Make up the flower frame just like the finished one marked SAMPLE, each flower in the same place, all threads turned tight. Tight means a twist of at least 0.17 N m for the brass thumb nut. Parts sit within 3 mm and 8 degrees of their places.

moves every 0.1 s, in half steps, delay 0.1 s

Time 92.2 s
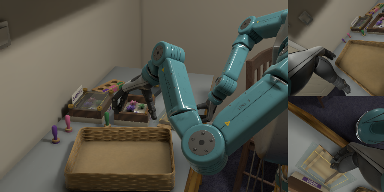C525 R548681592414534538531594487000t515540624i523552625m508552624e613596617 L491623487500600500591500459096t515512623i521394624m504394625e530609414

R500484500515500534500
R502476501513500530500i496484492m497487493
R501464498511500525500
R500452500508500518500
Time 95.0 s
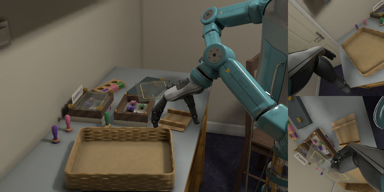C525 R524651593400497494497600500000t514540624i523552625m503551623e576591652 L521623473500600500600500505096t515512623i521394624m504394625e590609426

hold
hold
hold
hold
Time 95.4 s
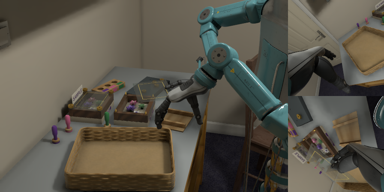C525 R523650592400497492497600500000t514540624i523551625m503551623e574591653 L522623472500600500600500507096t515512623i521394624m504394625e592609427

R488506510499506498500
R472514523500512496500
R454522536499518491500
R442528543500522488500
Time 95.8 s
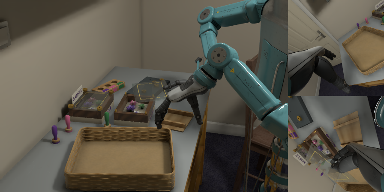C525 R520652594400499496499600500000t514540624i523551625m503551623e573591653 L523623472500600500600500507096t515512623i521394624m504394625e592609427

R439530545500524488500
R442528543498524489500
R456522535499520491500
R472514523500512493500t503537479i496482491
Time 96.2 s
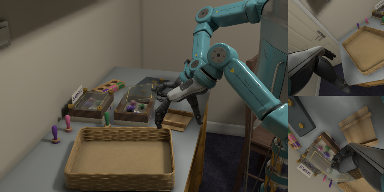C525 R507659604401507513507600499000t514540624i523551625m503551623e571591650 L522623472500600500600500507096t515512623i521394624m504394625e592609427

R486506511500506496500
hold
hold
hold
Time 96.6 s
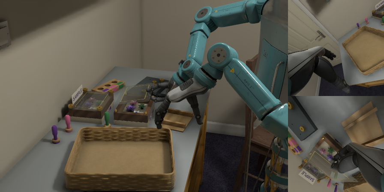C525 R503661608402511519511599498000t513540624i523551625m503552623e569591649 L522623472500600500600500507096t515512623i521394624m504394625e592609427

R497506502500502496500
R493510504499506491500
R490510504498508489500
R491510501498506489500
